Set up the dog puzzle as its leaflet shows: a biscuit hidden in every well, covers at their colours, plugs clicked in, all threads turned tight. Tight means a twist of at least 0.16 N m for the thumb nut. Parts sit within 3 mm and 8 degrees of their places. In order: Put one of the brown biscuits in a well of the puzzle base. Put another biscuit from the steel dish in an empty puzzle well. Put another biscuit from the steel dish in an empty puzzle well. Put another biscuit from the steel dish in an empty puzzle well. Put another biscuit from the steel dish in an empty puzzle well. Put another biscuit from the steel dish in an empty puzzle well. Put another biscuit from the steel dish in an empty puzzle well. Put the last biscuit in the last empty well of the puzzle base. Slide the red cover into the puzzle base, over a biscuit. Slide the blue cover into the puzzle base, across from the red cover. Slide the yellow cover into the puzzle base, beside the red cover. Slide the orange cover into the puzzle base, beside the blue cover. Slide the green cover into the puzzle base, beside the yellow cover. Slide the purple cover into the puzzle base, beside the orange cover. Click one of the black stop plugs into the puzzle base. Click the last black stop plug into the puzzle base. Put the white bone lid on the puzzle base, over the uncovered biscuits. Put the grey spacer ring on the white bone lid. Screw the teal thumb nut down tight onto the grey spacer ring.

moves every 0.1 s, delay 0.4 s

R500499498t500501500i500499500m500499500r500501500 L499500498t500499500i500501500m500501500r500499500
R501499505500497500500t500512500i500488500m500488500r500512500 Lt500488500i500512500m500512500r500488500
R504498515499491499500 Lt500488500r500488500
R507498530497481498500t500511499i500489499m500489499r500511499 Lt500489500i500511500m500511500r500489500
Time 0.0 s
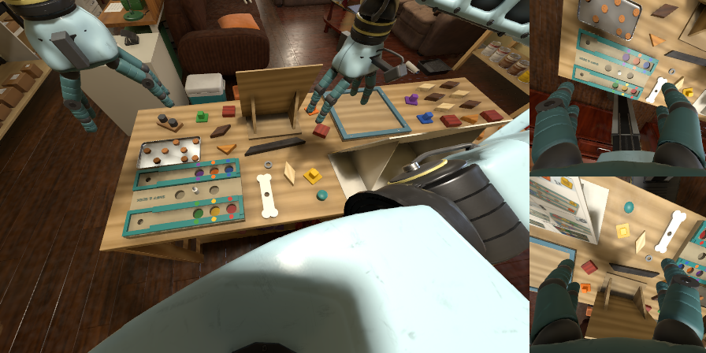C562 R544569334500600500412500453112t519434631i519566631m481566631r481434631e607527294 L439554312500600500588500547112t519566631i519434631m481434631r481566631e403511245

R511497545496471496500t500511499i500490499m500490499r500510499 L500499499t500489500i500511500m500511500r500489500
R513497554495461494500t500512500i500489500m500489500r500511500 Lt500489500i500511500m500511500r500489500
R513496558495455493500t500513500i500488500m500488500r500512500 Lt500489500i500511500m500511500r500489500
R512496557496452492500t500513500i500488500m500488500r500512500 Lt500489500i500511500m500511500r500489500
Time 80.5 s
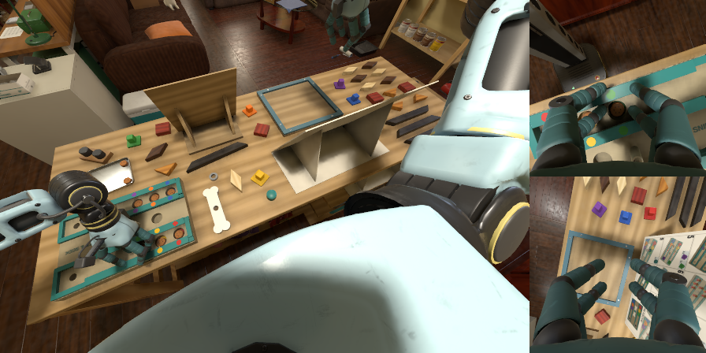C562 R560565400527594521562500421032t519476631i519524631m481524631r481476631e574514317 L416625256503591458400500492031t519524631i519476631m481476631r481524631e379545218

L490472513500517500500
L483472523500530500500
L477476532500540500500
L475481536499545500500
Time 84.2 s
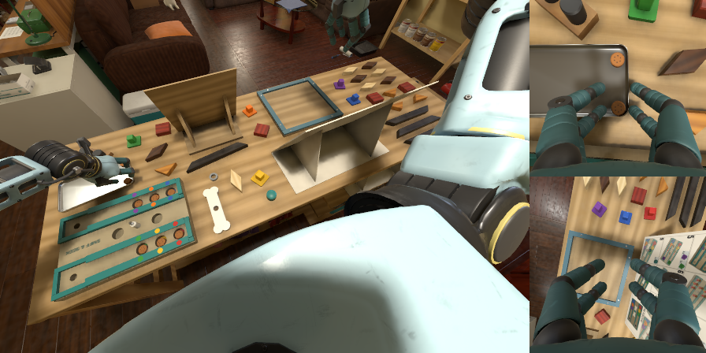C562 R560566400527594521562500421032t519476631i519524631m481524631r481476631e574514317 L379628319480591537588500548032t519524631i519476631m481476631r481524631e382544229

L494500496
L492500494
L491500494
L491499494
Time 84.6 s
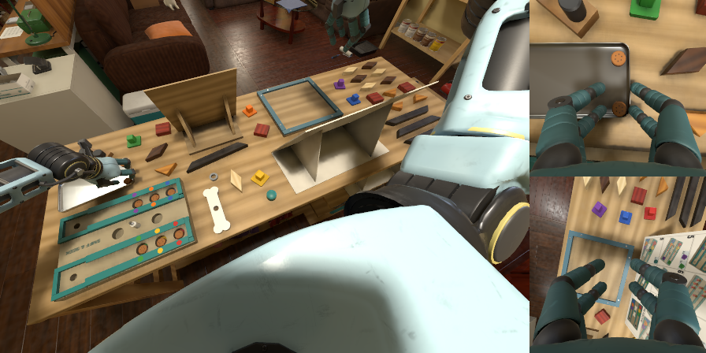C562 R560566400527594521562500421032t519476631i519524631m481524631r481476631e574514317 L379629319480591537588500548032t519524631i519476631m481476631r481524631e382545229

L491499494
L491499494
L491499494
L491500494
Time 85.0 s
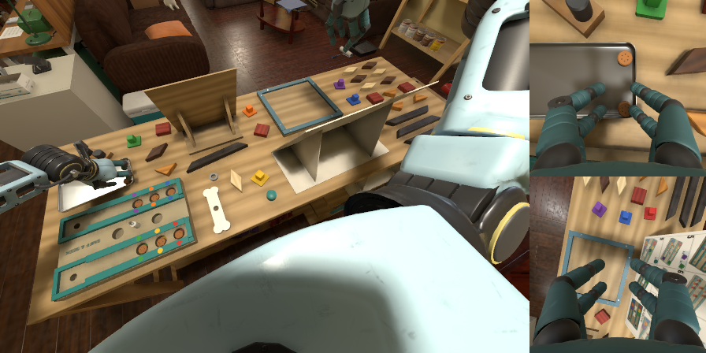C562 R560565400527594521562500421032t519476631i519524631m481524631r481476631e574514317 L376629317480591537588500548032t519524631i519476631m481476631r481524631e382545228

L491499494e500496499
L494498495e500497500
L497496497
L502495499
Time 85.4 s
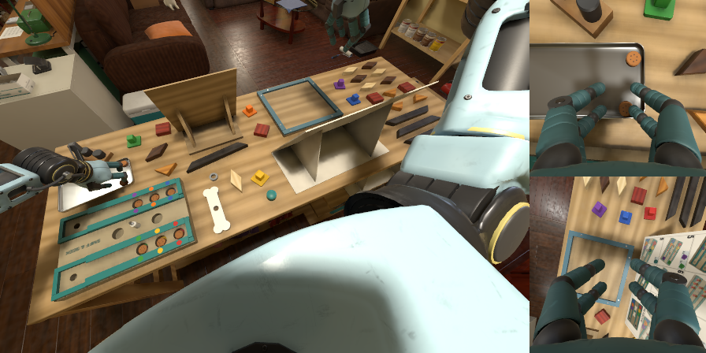C562 R560566400527594521562500421032t519476631i519524631m481524631r481476631e574514317 L373629316480591537588500548032t519524631i519476631m481476631r481524631e381545226

L505493501
L508494503
L508496503
L506498502
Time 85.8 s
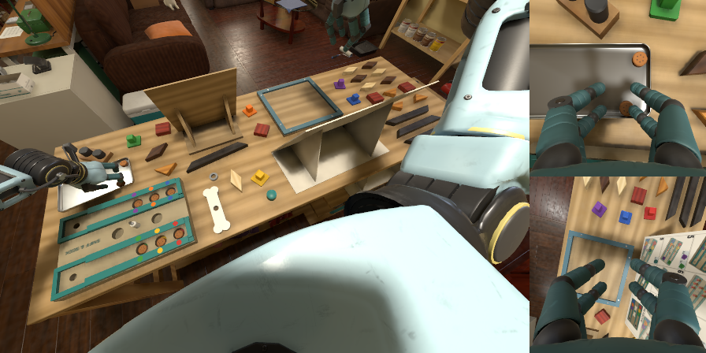C562 R560565400527594521562500421032t519476631i519524631m481524631r481476631e574514317 L371628315480591537588500548032t519524631i519476631m481476631r481524631e381544225

hold
hold
hold
hold
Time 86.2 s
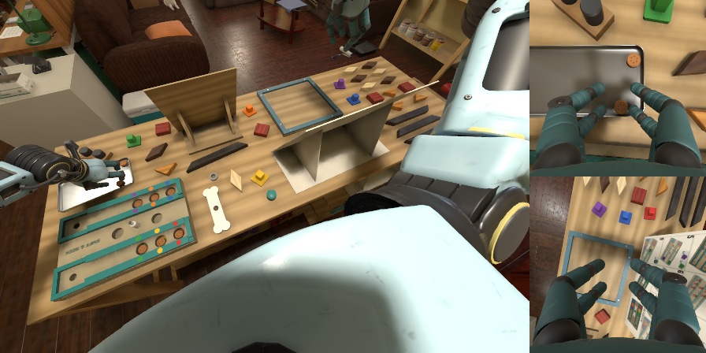C562 R560565400527594521562500421032t519476631i519524631m481524631r481476631e574514317 L374627316480591537588500548032t519524631i519476631m481476631r481524631e381543226

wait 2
L502506500
L503512502
L502514502499501500500
L501512501
hold
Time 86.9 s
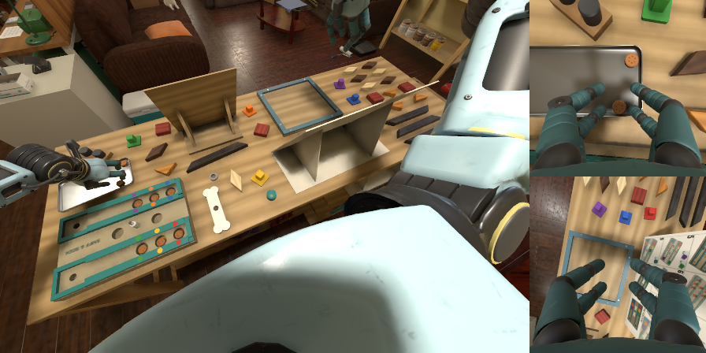C562 R560565400527594521562500421032t519476631i519524631m481524631r481476631e574514317 L374627316480591537588500548032t519524631i519476631m481476631r481524631e381543226

L501503498
L501501498
hold
hold
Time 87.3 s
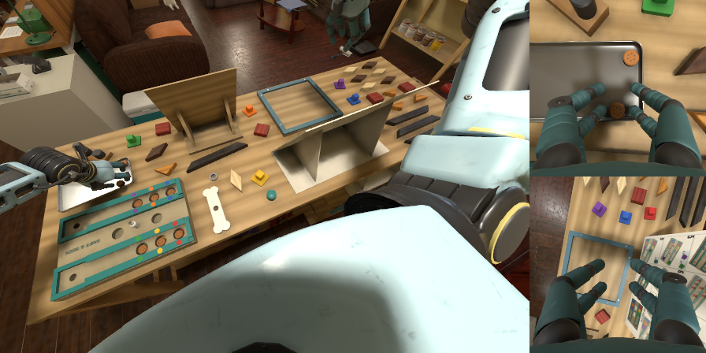C562 R560565400527594521562500421032t519476631i519524631m481524631r481476631e574514317 L375631317480591537588500547032t519524631i519476631m481476631r481524631e382545228

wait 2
Lt500488499i500511500m500511500r500489500
L500502499
Lt500494500i500510500m500511500r500489500
Lt500497500i500504500m500500499r500501500
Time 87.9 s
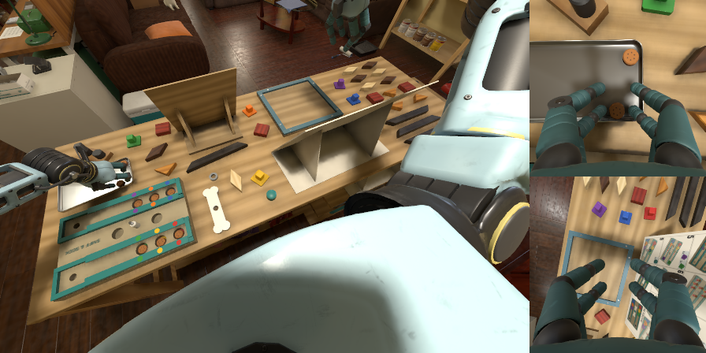C562 R560565400527594521562500421032t519476631i519524631m481524631r481476631e574514317 L375631317480591537588500547032t519524631i519476631m481476631r481524631e382545229

Lt500499500i500501500m500504499r500496499
Lt500496499i500504498m500509497r500491497
Lt500494497i500509496m500514495r500486495
L499501498t500494497i500510496m500515495r500485495
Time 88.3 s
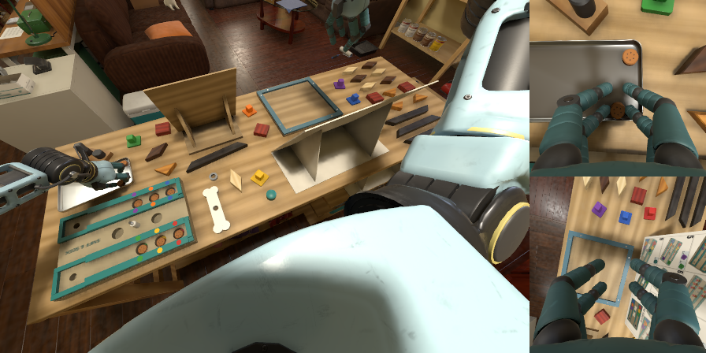C562 R560565400527594521562500421032t519476631i519524631m481524631r481476631e574515317 L374631317480591537588500547011t519513631i519487631m481481631r481518631e382545229

L500493498i500507497
L503483496501499501500
L513470489501497501500t500501501i500499501m500510497r500490497
L525462479501496500500t500504502i500494502m500506498r500494498
L538461470500495500500
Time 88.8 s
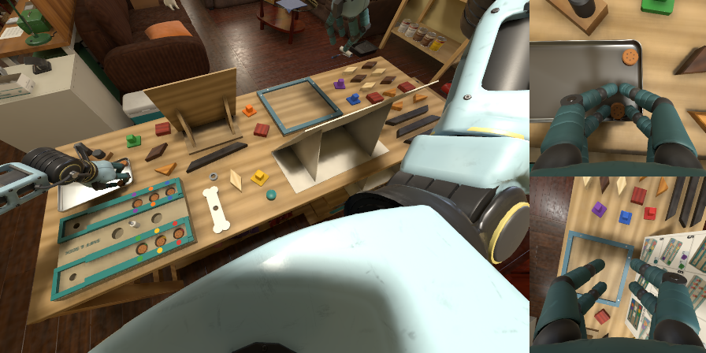C562 R560565400527594521562500421032t519476631i519524631m481524631r481476631e574514317 L375631317480591537588500547000t519508628i519494628m481483631r481517631e382545229

L547465463500493500500t500499500i500500499m500511497r500490497e496483476
L553474459499492500500t500495498i500507498m500515495r500485495e497487480
L556483457499492500500i500507498e499490487
L557495456499492499500
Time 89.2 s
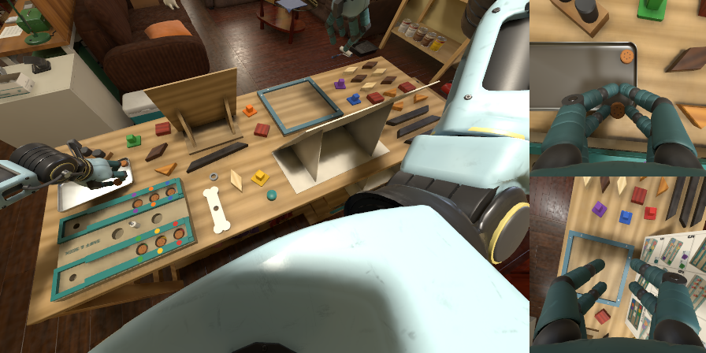C562 R560565400527594521562500421032t519476631i519524631m481524631r481476631e574514316 L380622313479590537587500550003t519510630i519491629m481482631r481518631e380540221

L556505457500492499500t500501500i500499500m500510496r500490496
L550512461500493499500t500504501i500494502m500506498r500494498
L542516467499495500500
L531517475499496500500t500499500i500500499m500510497r500489497
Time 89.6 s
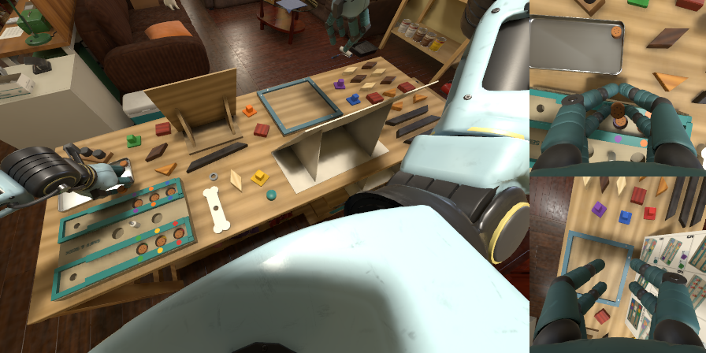C562 R560565400527594521562500421032t519476631i519524631m481524631r481476631e574515317 L397613300475590535582500557000t519508629i519494628m481483631r481517631e379537215

L520516484t500495498i500507497m500515494r500485494
L510511491i500507497
L504506495t500498499r500486495
Lt500501501i500499501m500510497r500490497
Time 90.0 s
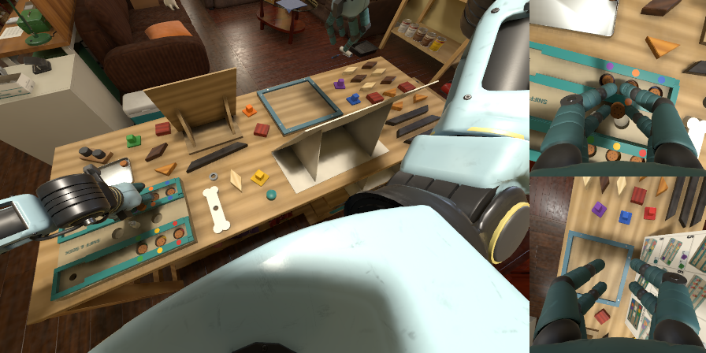C562 R560565400527594521562500421032t519476631i519524631m481524631r481476631e574514317 L413617288473590534578500563005t519511629i519490629m481482631r481518631e380539218

Lt500504501i500494502m500506498r500495498
Lt500504501i500495502r500494498
Lt500499500i500501500m500510497r500489497
Lt500495498i500507497m500515494r500485494
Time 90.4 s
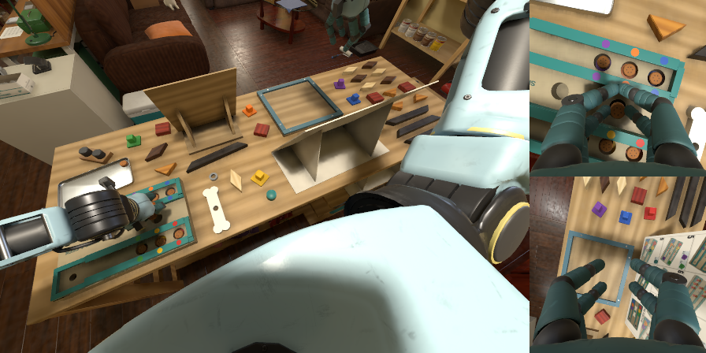C562 R560565400527594521562500421032t519476631i519524631m481524631r481476631e574514317 L417621285472590533577501564000t519508628i519494627m481483631r481517631e380541220

hold
Lt500498499i500504498m500514495r500486495
Lt500501501i500499501m500510497r500490497
Lt500504502i500494502m500506498r500494498
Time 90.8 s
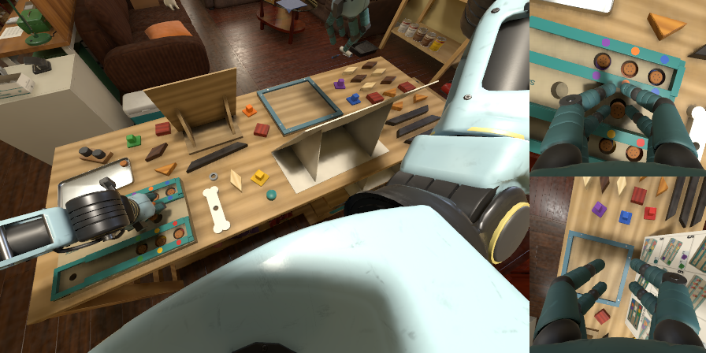C562 R560565400527594521562500421032t519476631i519524631m481524631r481476631e574514317 L417621285472590533577501564002t519510629i519491629m481482631r481518631e380541220

Lr500494498
L500503499t500504501i500495501m500505498r500495498
L501509499500500499500t500507501i500493501m500501499r500499499
L501512499t500511501i500489502m500496500r500504500e501501506
L501511498t500511501i500489502m500494500r500506500e501503505
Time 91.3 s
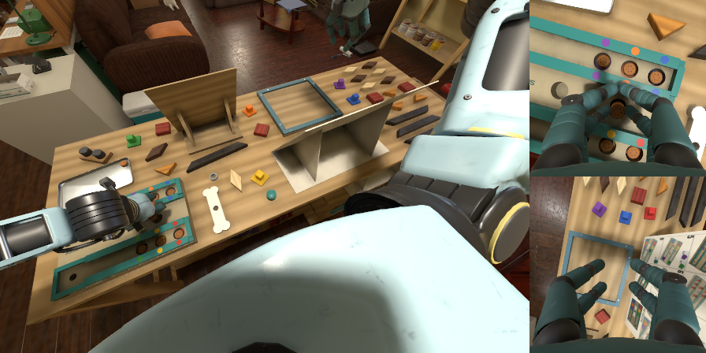C562 R560565400527594521562500421032t519476631i519524631m481524631r481476631e574514317 L417621285472590533577501564004t519510630i519490629m481482631r481518631e380541220

L500507498i500492501m500494500r500506500e501500504
L500503498t500503500m500497500r500503500e500501501
hold
hold
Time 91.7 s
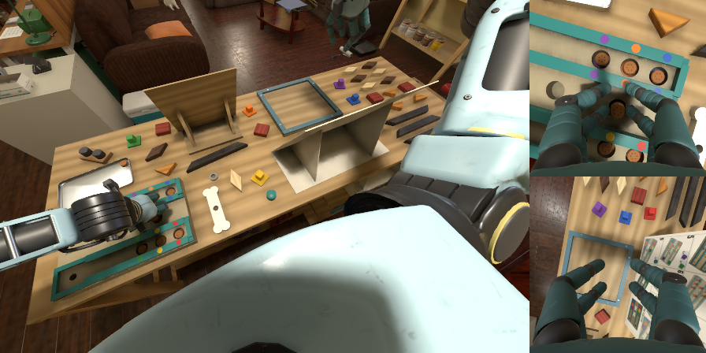C562 R560565400527594521562500421032t519476631i519524631m481524631r481476631e574514317 L417624285473591532577500564025t519521631i519480631m481479631r481521631e380541221

L500494499
L499485500
L492476507
L480472520500499500500
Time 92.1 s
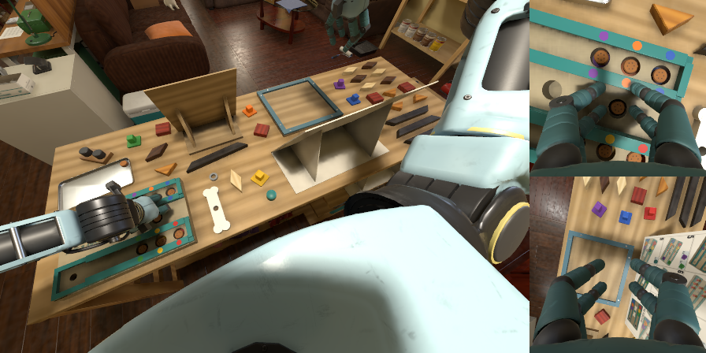C562 R560565400527594521562500421032t519476631i519524631m481524631r481476631e574515317 L417625285473591532577500564032t519524631i519476631m481476631r481524631e380542221

L467474535
L456480546500498500500
L451488552e505493516
L448495554501498500500e507496523
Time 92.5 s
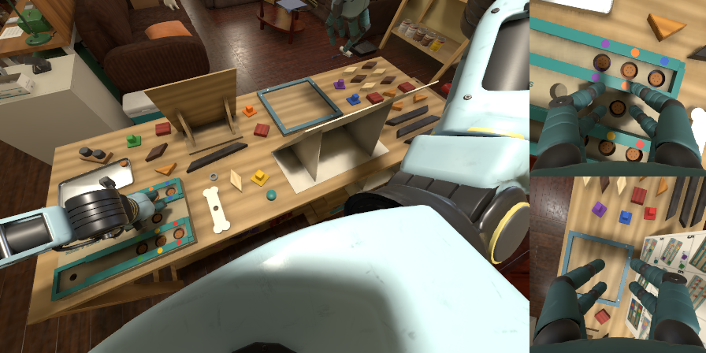C562 R560565400527594521562500421032t519476631i519524631m481524631r481476631e574515317 L414619287473591532577500564032t519524631i519476631m481476631r481524631e380539219

L447500555501498500500
L447506554501498500500
L448511553501498501500
L450517552502498501500
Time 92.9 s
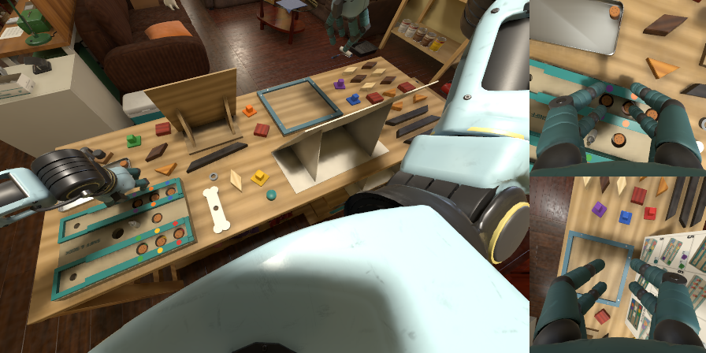C562 R560565400527594521562500421032t519476631i519524631m481524631r481476631e574515317 L399614304473591531575500566032t519524631i519476631m481476631r481524631e381537223

L454519548502498501500
L459521542
L468521532
L479521521502499501500
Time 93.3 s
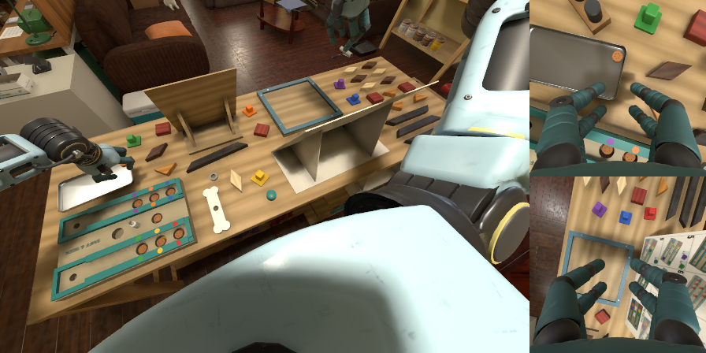C562 R560565400527594521562500421032t519476631i519524631m481524631r481476631e574514317 L382617322472591530574500568032t519524631i519476631m481476631r481524631e385540235

L488516511
L494510504
hold
L500502499500500501500
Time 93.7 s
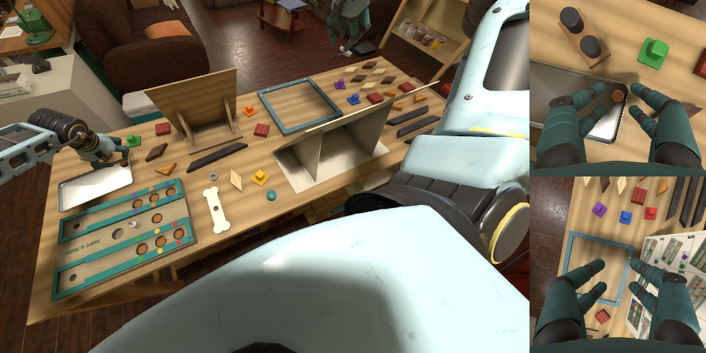C562 R560565400527594521562500421032t519476631i519524631m481524631r481476631e574514316 L370624335472591530573500569032t519524631i519476631m481476631r481524631e391548245

hold
hold
hold
hold
